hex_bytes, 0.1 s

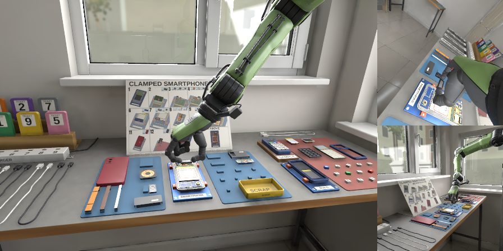R -1 286 527, 0 100 0, -99 0 -15, 15, tips 17 26 107, 17 67 108, 6 45 63, -10 43 56. Base. Camera 375, 1 32 95, 100 -2 0

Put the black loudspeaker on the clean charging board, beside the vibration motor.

8048028987F3800802FFF800800800800800800800800800800800800800800800
